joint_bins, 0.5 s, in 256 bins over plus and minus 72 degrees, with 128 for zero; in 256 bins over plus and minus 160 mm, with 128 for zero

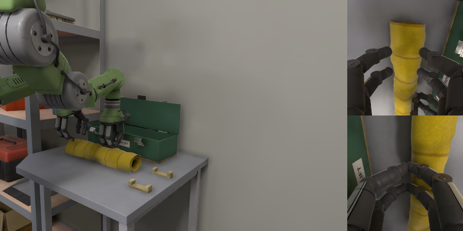R joints -25 5 36 60 136 126 -22, 498 -3 58, 0 0 -100, -100 -4 0, 0, tips 19 -1 145, 18 7 148, -18 6 147, -18 -3 146. L joints -11 -25 38 99 136 121 -29, 436 144 87, 25 1 -97, 97 3 25, 39, tips 18 28 147, 18 -28 147, -18 -28 147, -18 28 147. Torso joints 793. Base. Camera -120 -673 332, 84 53 -16, 54 -84 5

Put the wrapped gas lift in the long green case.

123 115 139 137 120 141 125 132 128 76 142 128 189 151 128 188 151 128 68 151 128 128 126 129 130 124 130 80 128 128 128 128 128 128 128 128 128 128 128 128 128 128 128 128
